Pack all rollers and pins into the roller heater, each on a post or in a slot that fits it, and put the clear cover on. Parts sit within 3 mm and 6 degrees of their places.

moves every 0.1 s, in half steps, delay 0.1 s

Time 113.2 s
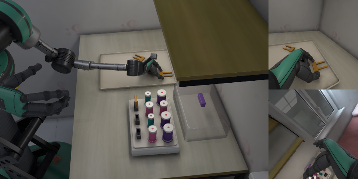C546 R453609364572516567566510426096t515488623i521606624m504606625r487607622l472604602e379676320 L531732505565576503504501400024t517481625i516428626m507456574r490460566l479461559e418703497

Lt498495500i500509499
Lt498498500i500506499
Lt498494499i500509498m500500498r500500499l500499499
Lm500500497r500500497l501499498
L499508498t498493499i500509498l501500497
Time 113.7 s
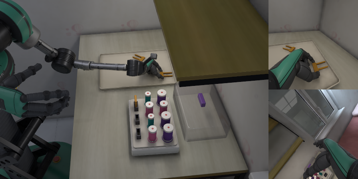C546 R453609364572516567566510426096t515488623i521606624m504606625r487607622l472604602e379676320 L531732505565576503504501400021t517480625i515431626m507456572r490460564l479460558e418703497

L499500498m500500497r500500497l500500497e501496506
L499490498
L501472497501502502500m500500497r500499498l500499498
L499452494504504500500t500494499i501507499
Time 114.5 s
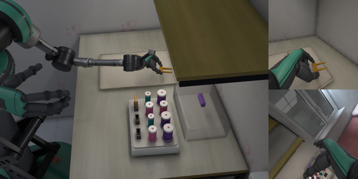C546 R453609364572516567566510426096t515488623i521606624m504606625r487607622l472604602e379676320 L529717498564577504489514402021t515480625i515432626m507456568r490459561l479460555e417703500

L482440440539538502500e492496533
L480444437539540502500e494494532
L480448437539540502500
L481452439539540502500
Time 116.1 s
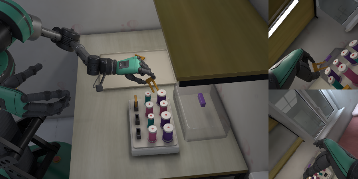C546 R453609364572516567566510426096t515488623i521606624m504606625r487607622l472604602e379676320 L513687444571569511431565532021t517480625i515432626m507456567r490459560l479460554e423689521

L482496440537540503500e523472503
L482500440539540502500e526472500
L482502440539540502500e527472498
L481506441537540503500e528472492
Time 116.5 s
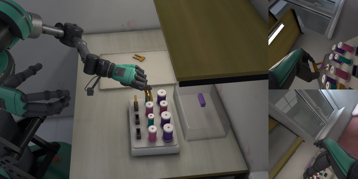C546 R453609364572516567566510426096t515488623i521606624m504606625r487607622l472604602e379676320 L509687432573568510443552564021t517480625i515431626m507456567r490459560l479460554e428683521

L482506440536540501500e530472488
L482510440537540503500e532472483
L482512440537540503500e533470477
L482510440537538503500
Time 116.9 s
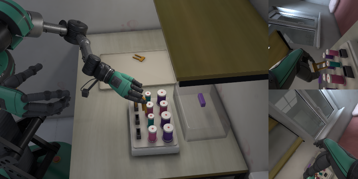C546 R453609364573516567566510426096t515488623i521606624m504606625r487607622l472604602e379676320 L506689419575566507465530589021t517480625i515431626m507456567r490459560l479460554e435677517

L482516443536538501500
L482520448534536502500
L488528461527528502500
L491532473517520501500
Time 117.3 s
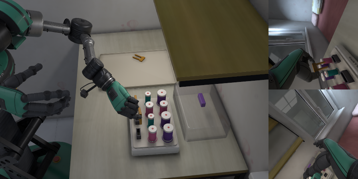C546 R453609364572516567566510426096t515488623i521606624m504606625r487607622l472604602e379676320 L502695407576565504491504600021t517480625i515431626m507456567r490459560l479460554e441672510

L494530487509510499500
L498522497
L500512500
L500504500
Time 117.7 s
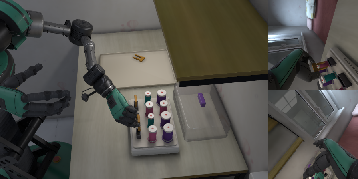C546 R453609364572516567566510426096t515488623i521606624m504606625r487607622l472604602e379676320 L501699406576565504494501600021t517480625i515431626m507456567r490459560l479460554e441673509

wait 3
L500500500t500493499m500500501
L499502498501500502500
L498506497501502502500
L500506496
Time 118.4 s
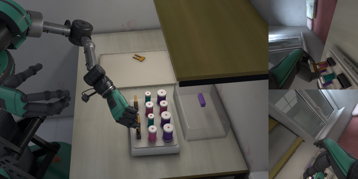C546 R453609364572516567566510426096t515488623i521606624m504606625r487607622l472604602e379676320 L501699406575565504494501600021t517480625i515431626m507456568r490459560l479460554e441673508

L500506496
L498504497
L498504497
L499504498
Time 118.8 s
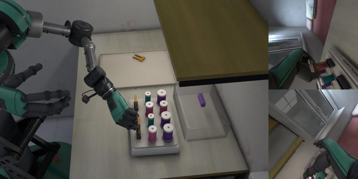C546 R453609364572516567566510426096t515488623i521606624m504606625r487607622l472604602e379676320 L501701405575566504494501600021t517480625i515431626m507456568r490459560l479460554e441674508

L500504500
hold
L500502500
L500502500
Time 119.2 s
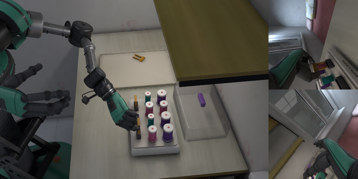C546 R453609364572516567566510426096t515488623i521606624m504606625r487607622l472604602e379676320 L501701405575566504494501600021t517480625i515431626m507456568r490459560l479460554e441674507

L500504500
hold
L498502501
L498504501
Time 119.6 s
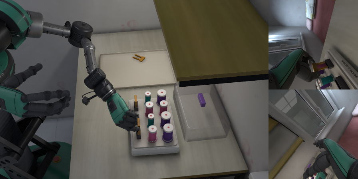C546 R453609364572516567566510426096t515488623i521606624m504606625r487607622l472604602e379676320 L501702405575566504494501600021t517480625i515431626m507456568r490459560l479460554e441675507

L500506500
L500508500
L500510500
L500512500
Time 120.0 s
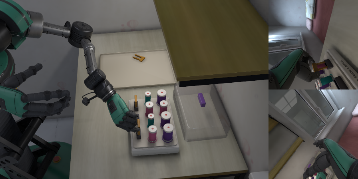C546 R453609364572516567566510426096t515488623i521606624m504606625r487607622l472604602e379676320 L501704405575566504494501600021t517480625i515431626m507456568r490459560l479460554e441675507

L498512501
L498512501
L500510500
L499510498
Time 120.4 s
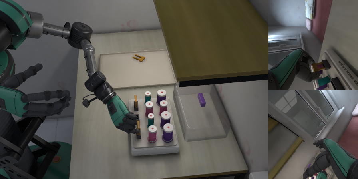C546 R453609364572516567566510426096t515488623i521606624m504606625r487607622l472604602e379676320 L501707405575566504494501600021t517480625i515431626m507456568r490459560l479460554e440676507

L500508500
hold
hold
hold
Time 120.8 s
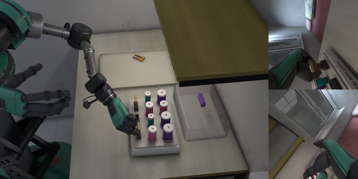C546 R453609364572516567566510426096t515488623i521606624m504606625r487607622l472604602e379676320 L501708405575566504494501600021t517480625i515431626m507456568r490459560l479460554e440677507

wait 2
Lt500497499i500503499
Lt500501500i500501500
Li500499500
Lt500501500i500498500
Lt500502500i500498500
Lt500503500i500497500
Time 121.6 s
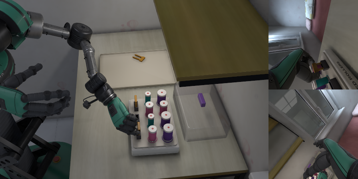C546 R453609364572516567566510426096t515488623i521606624m504606625r487607622l472604602e379676320 L501708405575566504494501600024t517482625i515430626m507456568r490459560l479460554e440677507

Lt499507500i500490500m500500502r500500502l500500502
Lt499508499i500489499m500500504r500501503
Lt499504499i500492499m499500505
Lr500501503l500500502
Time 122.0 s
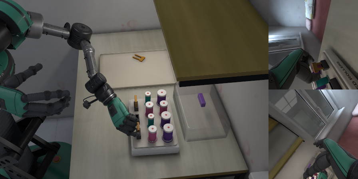C546 R453609364572516567566510426096t515488623i521606624m504606625r487607622l472604602e379676320 L501708405575566504494501600036t516489624i515420626m507456571r490460562l478460556e440677507

Lt499498500
Lm500500501r500500502l500500502
hold
Lr500499501
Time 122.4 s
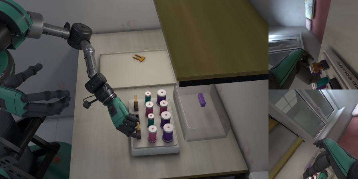C546 R453609364572516567566510426096t515488623i521606624m504606625r487607622l472604602e379676320 L501708405575566504494501600035t515488624i515418625m506456574r490460565l478460558e440677507

Ll501501501
Lr500500501
hold
L497498499
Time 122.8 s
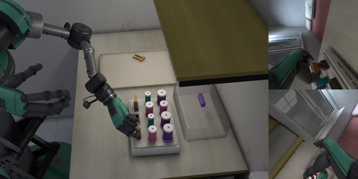C546 R453609364572516567566510426096t515488623i521606624m504606625r487607622l472604602e379676320 L501708405575566504494501600035t515488624i515418625m506456574r490460566l479461559e440677507

hold
hold
hold
L497500499
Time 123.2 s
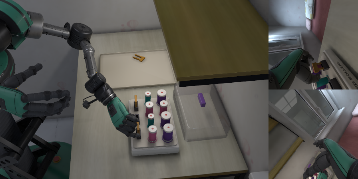C546 R453609364572516567566510426096t515488623i521606624m504606625r487607622l472604602e379676320 L501708405575566504494501600035t515488624i515418625m506456574r490460566l479461559e440677507

L497494499
L498484501
L500474512498494501500
L501468528497484502500
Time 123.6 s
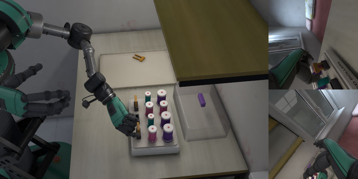C546 R453609364572516567566510426096t515488623i521606624m504606625r487607622l472604602e379676320 L501705405575566505493501600035t515488624i515418625m506456574r490460566l479461559e440676508

L503470547494472501500
L505478570492460502500e487500529
L505486586490450504500e485502533
L507488592489446502500
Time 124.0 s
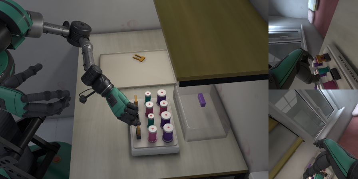C546 R453609364572516567566510426096t515488623i521606624m504606625r487607622l472604602e379676320 L501700417571568518470506595035t515488624i515418625m506456574r490460566l479461559e437676514

L508492594489446502500
L511494594488446503500
L510496597489444505500
L510500597490444504500
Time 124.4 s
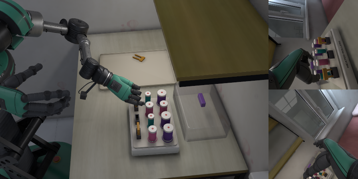C546 R453609364572516567566510426096t515488623i521606624m504606625r487607622l472604602e379676320 L503699438558572538436513575035t515488624i515418625m506456574r490460566l479461559e433677520

L510502597490444504500e490496518
L512502596490444504500e492494517
L513504598490446504500e491496515
L510508597490446504500e491498515
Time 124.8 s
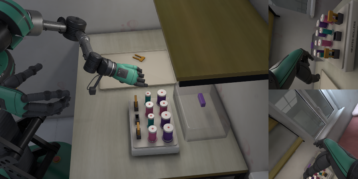C546 R453609364572516567566510426096t515488623i521606624m504606625r487607622l472604602e379676320 L505700462535578552409515538035t515488624i515418625m506456574r490460566l479461559e431676524

L509510600489444502500
L511514599489444502500
L512518600490446504500
L512520600489446505500
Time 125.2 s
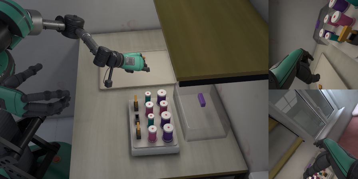C546 R453609364572516567566510426096t515488623i521606624m504606625r487607622l472604602e379676320 L506703481514582555401515502035t515488624i515418625m506456574r490460566l479461559e428676527

L510522601489446505500
L509526600489446502500
L510530601489446502500e499496505
L510532601490446504500e501496502
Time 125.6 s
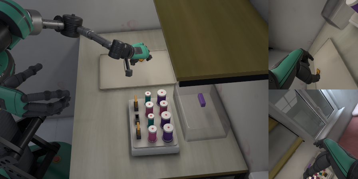C546 R453609364572516567566510426096t515488623i521606624m504606625r487607622l472604602e379676320 L507709503490587548408511462035t515488624i515418625m506456574r490460566l479461559e427676529

L510536601490446504500e504500495
L510540601489448502500e506502491
L508542594489452502500
L508544582492458502500
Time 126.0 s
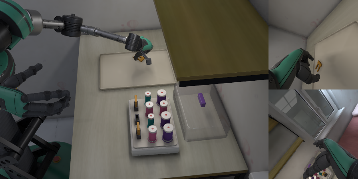C546 R453609364572516567566510426096t515488623i521606624m504606625r487607622l472604602e379676320 L509717524471590532431503428035t515488624i515418625m506456574r490460566l479461559e428676527

L506538560496470500500
L503528531497484499500
L501516513500494500500
hold
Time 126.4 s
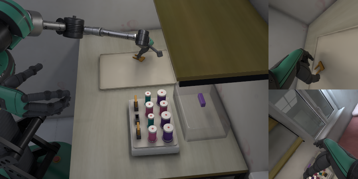C546 R453609364572516567566510426096t515488623i521606624m504606625r487607622l472604602e379676320 L509725534464591522446499416035t515488624i515418625m506456574r490460566l479461559e430677524

hold
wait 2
L500500500
hold
hold
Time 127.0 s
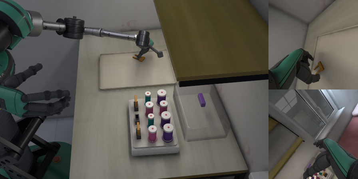C546 R453609364572516567566510426096t515488623i521606624m504606625r487607622l472604602e379676320 L509725535464591523446500416035t515488624i515418625m506456574r490460566l479461559e430677524

hold
L498508501
L497518502501500497500
L497528502
L498530504
L498526501
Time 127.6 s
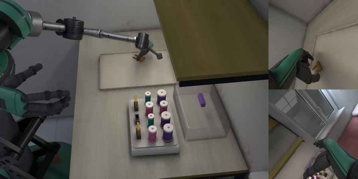C546 R453609364572516567566510426096t515488623i521606624m504606625r487607622l472604602e379676320 L509731535465591523446501416035t515488624i515418625m506456574r490460566l479461559e429679524

L500516500
L500508500
Lt502500500
hold
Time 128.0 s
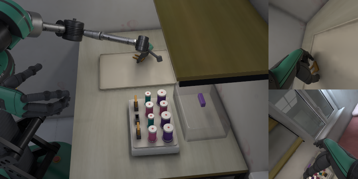C546 R453609364572516567566510426096t515488623i521606624m504606625r487607622l472604602e379676320 L509732535465591523446500416035t513487624i515418625m506456574r490460566l479461559e430679523

Lt503501501
hold
Lt504500501
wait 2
Lt502496500i500505500
hold
Li500505500
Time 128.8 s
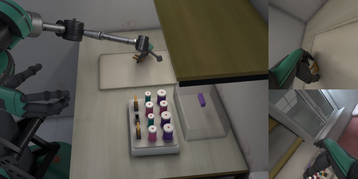C546 R453609364572516567566510426096t515488623i521606624m504606625r487607622l472604602e379676320 L509732535465591522446500416034t513487624i515421625m506456574r490460566l479461559e430679523

Lt502496500i500505500
Lt502495500i500505500
Lt502500500i500505500
Li500505500
Li500505500
Li500506500
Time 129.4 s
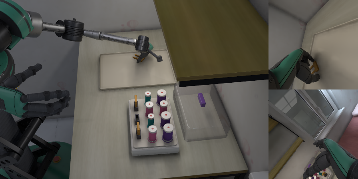C546 R453609364572516567566510426096t515488623i521606624m504606625r487607622l472604602e379676320 L509732535465591523446500416030t513487624i514428626m506456574r490460566l479461559e429679523

Li500506500
Li501507500
Li501507500
Li501508499
Li501508499
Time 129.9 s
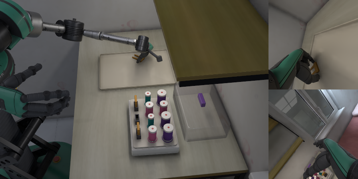C546 R453609364572516567566510426096t515488623i521606624m504606625r487607622l472604602e379676320 L509732535465591523446501416029t513488624i514432626m506456574r490460566l479461559e429679523

Li501508499
Li501506500
Li501506500
Lt502496500i501503499
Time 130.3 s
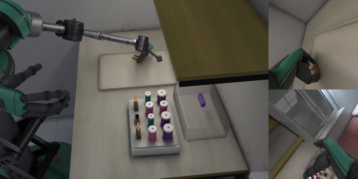C546 R453609364572516567566510426096t515488623i521606624m504606625r487607622l472604602e379676320 L509732535465591523446501416026t514488624i515437626m506456574r490460566l479461559e429679523

L497508499t501492500i501506498m500500499r500499498l500500499
Lm500500497r500500497l500500497
L497504499t501492499i501507498
L498494501m500500497r500500497
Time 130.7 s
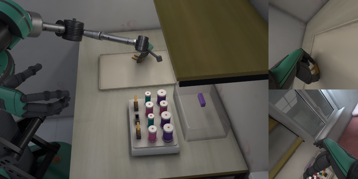C546 R453609364572516567566510426096t515488623i521606624m504606625r487607622l472604602e379676320 L509732535465591523446501416025t513487625i515438626m506456572r490460564l479461558e429679523

L498480501m500500497r500500497l501499498
L500460500t501494500i501506499m500500497
L501446497r500499498
L501440495499498498500
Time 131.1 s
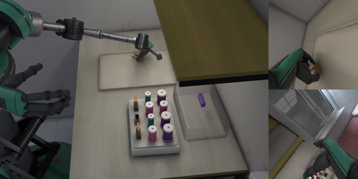C546 R453609364572516567566510426096t515488623i521606624m504606625r487607622l472604602e379676320 L509725535465591523446501416025t514487624i516438626m506456569r490460561l479460555e429678525

L509438485498496492500
L519432470496494486500
L527430453494492478500e518484491
L534428440494492471500
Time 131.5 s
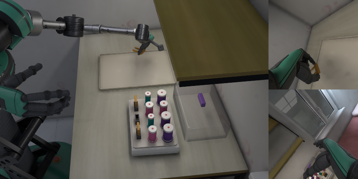C546 R453609364572516567566510426096t515488623i521606624m504606625r487607622l472604602e379676320 L513711529474595519450504414025t514487624i516438626m506456568r490459561l479460555e432674524

L535430431492490467500
L534432425491488466500
L532438422490488464500
L529444417490488461500
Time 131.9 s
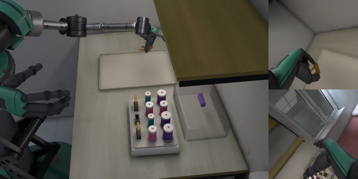C546 R453609364572516567566510426096t515488623i521606624m504606625r487607622l472604602e379676320 L520698515495599513458509410025t514487624i516438626m506456568r490459561l479460555e436674518

L521450412489486460500
L514456407489486460500
L506466403489488460500
L497474399489488460500e506518459
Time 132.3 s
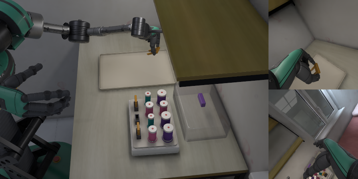C546 R453609364572516567566510426096t515488623i521606624m504606625r487607622l472604602e379676320 L525687495523597506471513405025t514487624i516438626m506456568r490459561l479460555e439677509

L489482397489486460500e503520458
L479488396489486460500
L471496396490488461500e487548433
L465502397489488462500e476558419
